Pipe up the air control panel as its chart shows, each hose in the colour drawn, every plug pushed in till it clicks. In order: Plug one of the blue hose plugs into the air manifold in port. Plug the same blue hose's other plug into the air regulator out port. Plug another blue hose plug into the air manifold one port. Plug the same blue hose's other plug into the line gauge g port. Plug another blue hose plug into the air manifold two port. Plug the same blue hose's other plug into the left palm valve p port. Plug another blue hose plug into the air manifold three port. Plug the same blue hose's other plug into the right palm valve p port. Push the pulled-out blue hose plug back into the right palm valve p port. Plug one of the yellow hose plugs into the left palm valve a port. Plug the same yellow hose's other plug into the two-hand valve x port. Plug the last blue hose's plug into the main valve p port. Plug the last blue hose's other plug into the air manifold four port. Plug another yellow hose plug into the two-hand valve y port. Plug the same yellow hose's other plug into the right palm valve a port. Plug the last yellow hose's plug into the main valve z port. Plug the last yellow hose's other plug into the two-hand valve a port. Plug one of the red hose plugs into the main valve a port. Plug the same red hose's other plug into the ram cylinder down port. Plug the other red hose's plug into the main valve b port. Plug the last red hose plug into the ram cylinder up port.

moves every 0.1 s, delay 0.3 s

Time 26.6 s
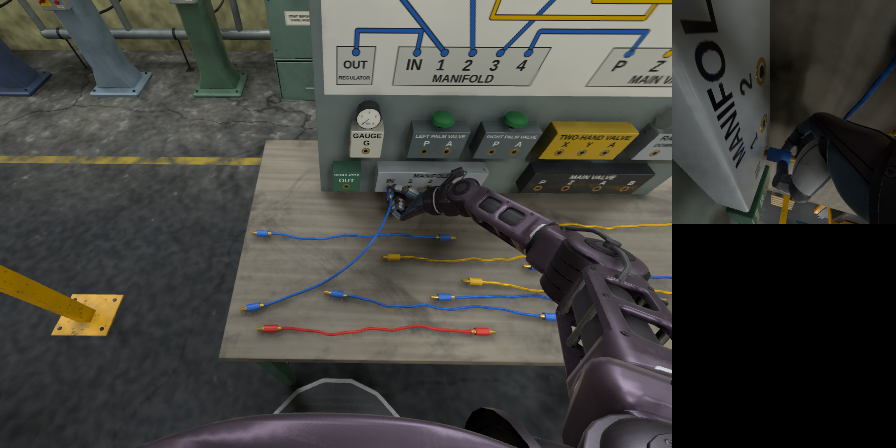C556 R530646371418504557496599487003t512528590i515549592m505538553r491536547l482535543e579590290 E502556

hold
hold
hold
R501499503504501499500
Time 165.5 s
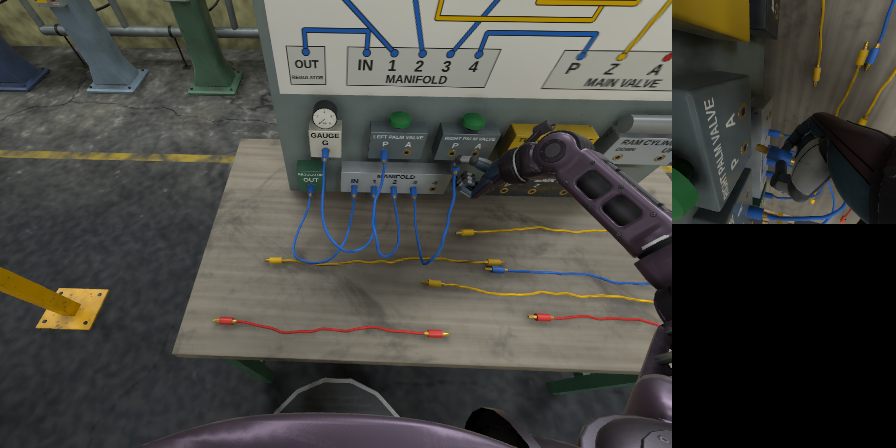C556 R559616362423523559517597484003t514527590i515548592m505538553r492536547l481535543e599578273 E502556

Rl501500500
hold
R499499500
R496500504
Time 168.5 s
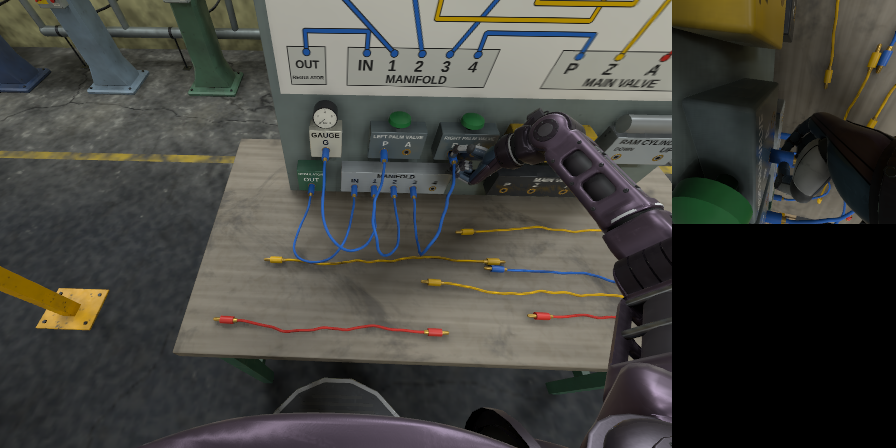C556 R560616372423525559516597480003t510528590i515549592m505538553r491536547l481535543e593579284 E502556

hold
R500499504502500500500
R500500498506500500500
R500500495506500500500
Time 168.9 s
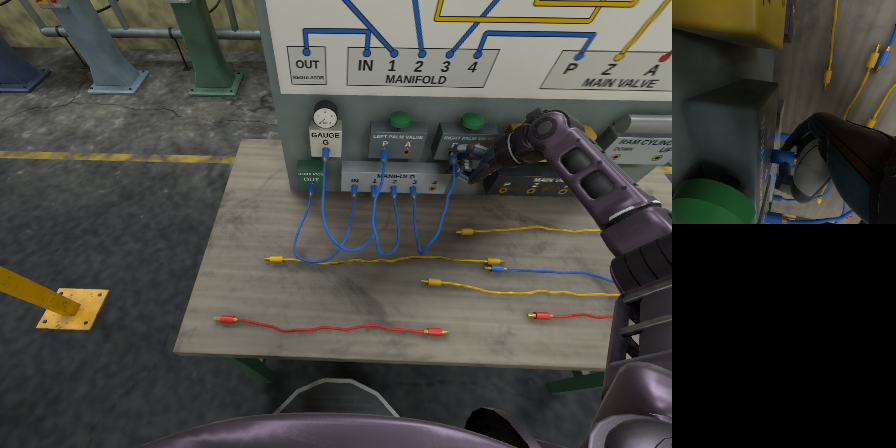C556 R560616372423526559517596479003t509528590i515549592m505538553r491536547l481535543e592579285 E502556

R500499495
Rt507526482i506475480
hold
hold
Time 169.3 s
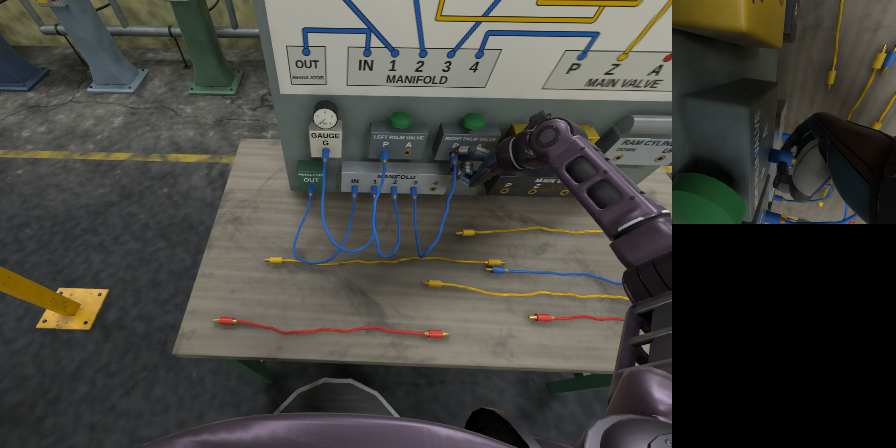C556 R560616370423522560517597485003t511527591i515548592m505538553r491536547l481535543e594579279 E502556

Rt507525483i506476481
Rt505517491i503485489m500499503r500500501l501500501
Rt503502498i500501497m500498506r500498505l500499503
Rt502492499i498511499m500501506r500498507l500498506
Rt502491500i498512499m500499506l500498506
Rt502490500i499510500m500500505r500500504l500499505
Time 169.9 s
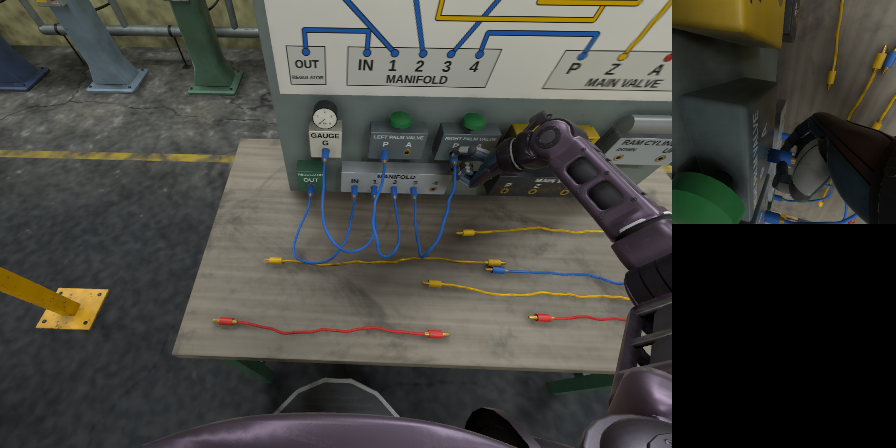C557 R560616370423522560517597485003t512527591i516549593m505537554r491536548l482535543e595579279 E502556

Rt501496500i500503500
Rt500500499m500500501l500500503
R501499497t499502500i500499500
R511495490501499499500
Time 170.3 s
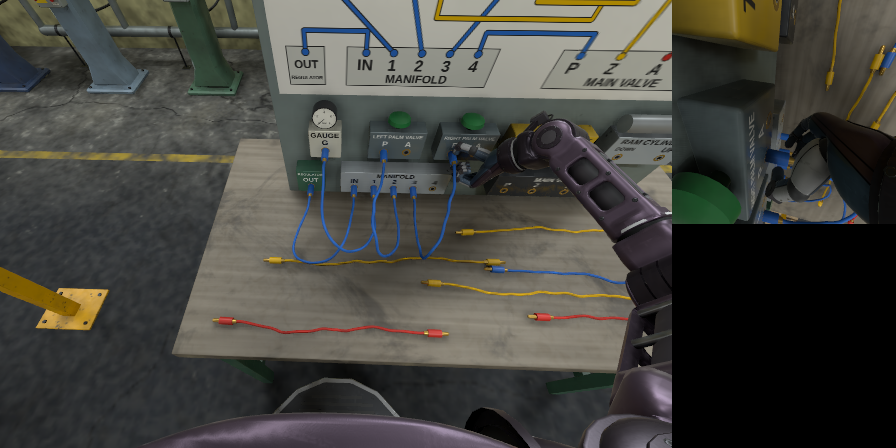C556 R560616369423522560517597485019t514517591i514561591m505536562r491534555l482532550e595579279 E502556

R518491483502497498500l501501500
R516488478505494496500l501500499
R510487476508491493500
R504486476510488491500l500500499
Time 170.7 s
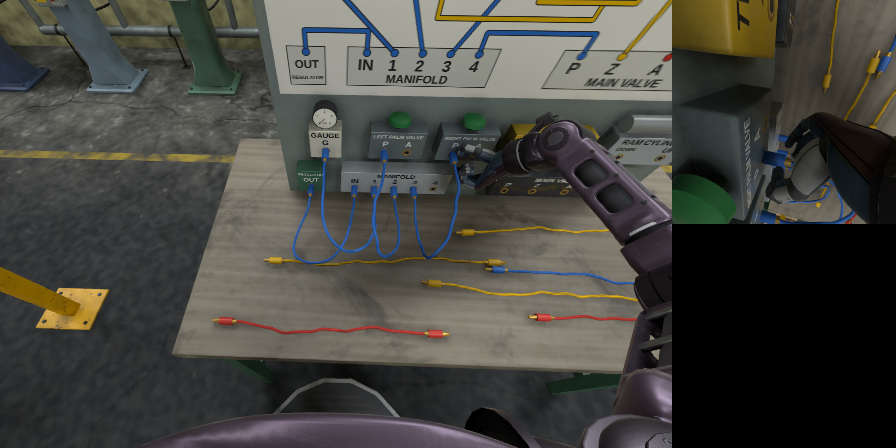C556 R563615367423523559518597486017t514519590i514560591m505536562r491534556l482532552e596579277 E502556

R503487477511486490500l500500499
R503491481511486490500
R505496485511486490500
R506500488512486490500
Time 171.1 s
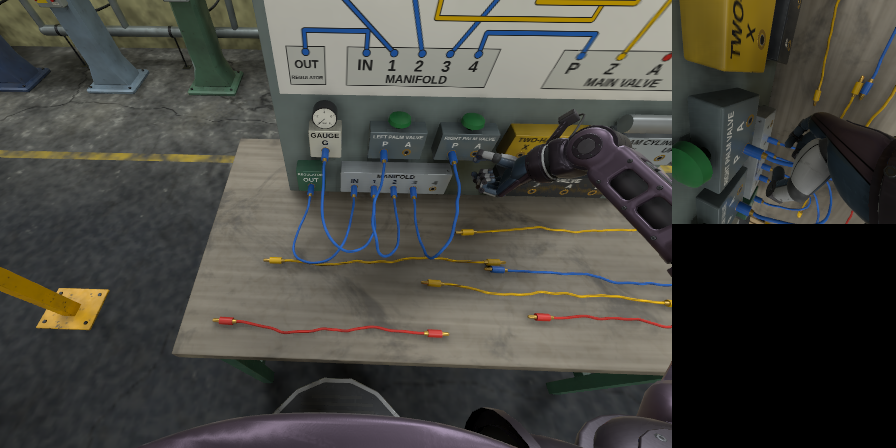C556 R567610358418525551528596500017t514519591i514560591m505536562r491534556l482533551e603576269 E502556

R508503490512486490500
R509508493511486490500
R510511497511487490500
R511515500511487490500
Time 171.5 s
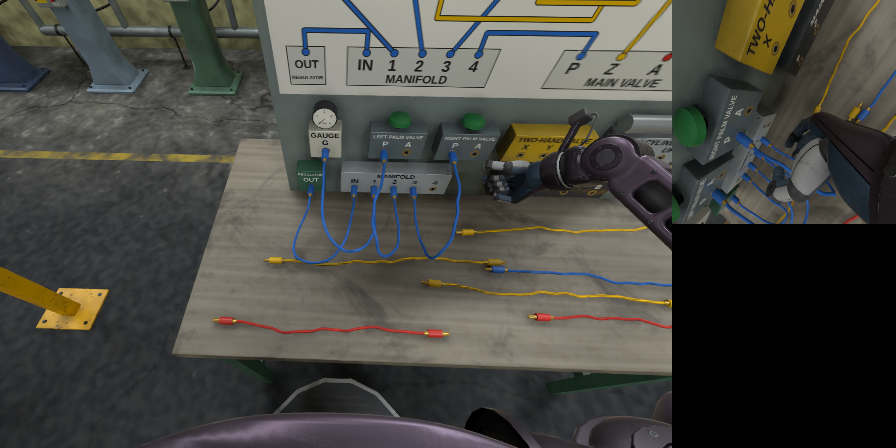C556 R569609352413529539540589521017t514519591i514560591m505536562r491534556l482532551e607573262 E502556

R512517501512486489500
R512518501512486489500
R512518502511487490500
R512518501511487490500
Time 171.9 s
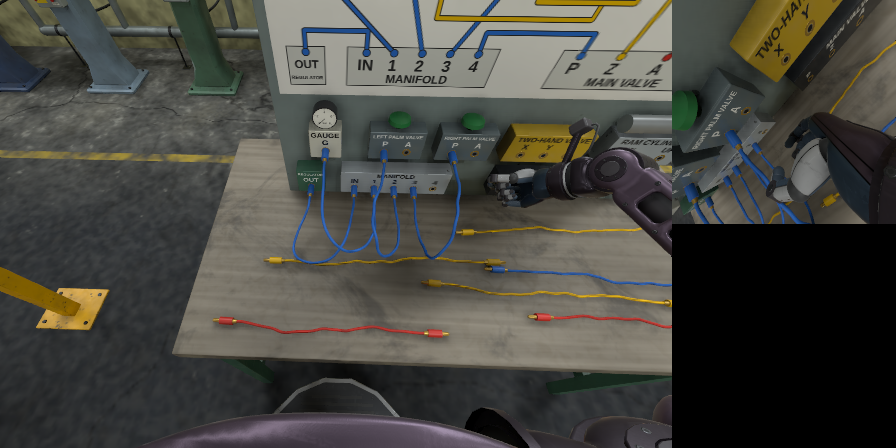C556 R574615350411536528545579542017t514519591i514560591m505536562r491534556l482532551e607574260 E502556

R512518502511487489500
R512518501512487489500
R512517501512486489500
R513517501511486489500
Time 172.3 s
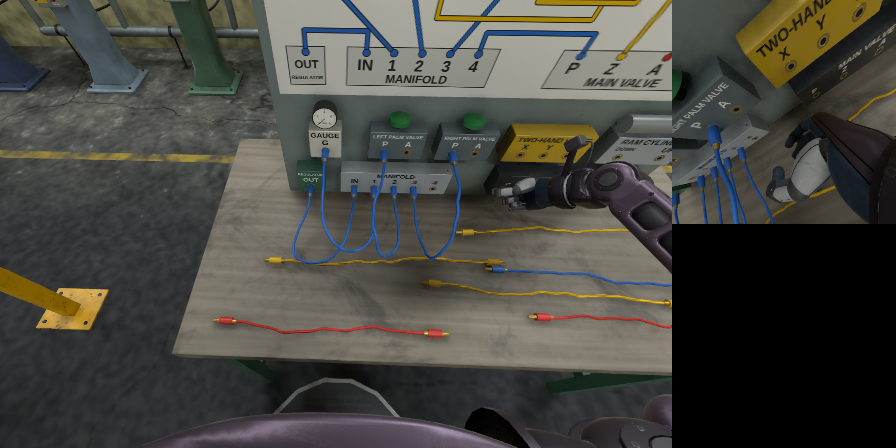C556 R579622351413546517545564562017t514519591i514560591m505536562r491534556l482532551e606577261 E502556

R512517502511487490500
R512518502511487490500
R511518501512486489500
R512518501512486489500
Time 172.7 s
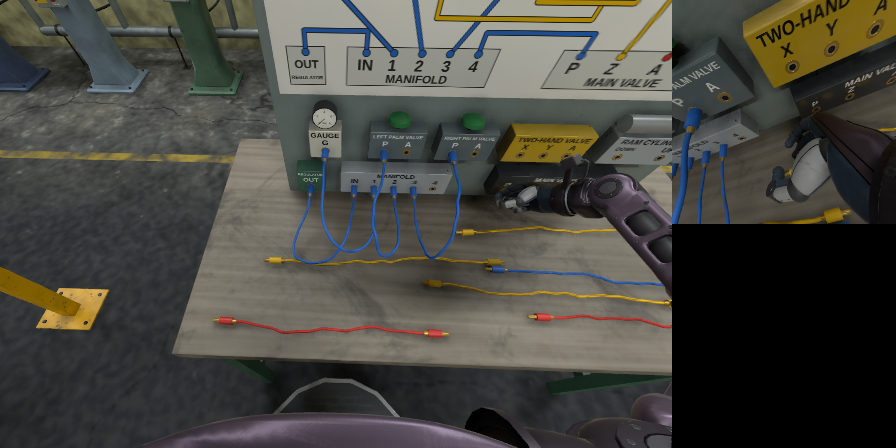C556 R585630351418556509540546579017t514519591i514560591m505536562r491534556l482532551e603582262 E502556

R512517501512486489500
R512517501511487489500
R510518501511486489500
R508518501512486489500
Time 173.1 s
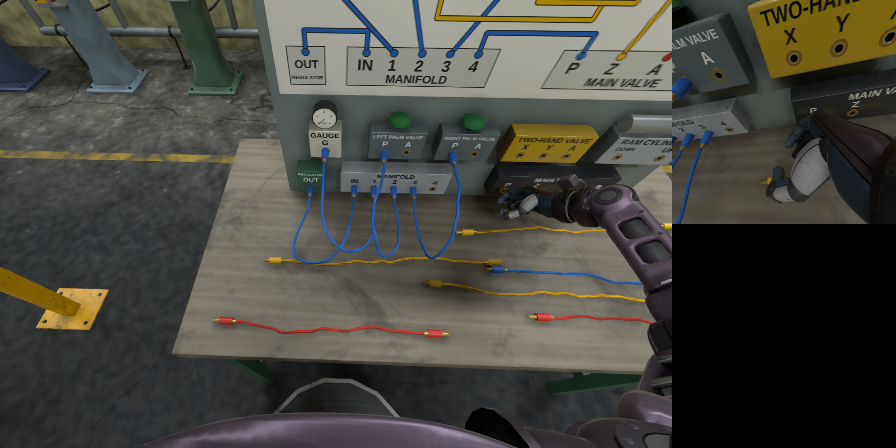C556 R590638352425566504529528592017t514519591i514560591m505536562r491534556l482532551e599586265 E502556

R502520501512486489500
R493522500512487489500
R486521499510488490500
R489513498506493494500
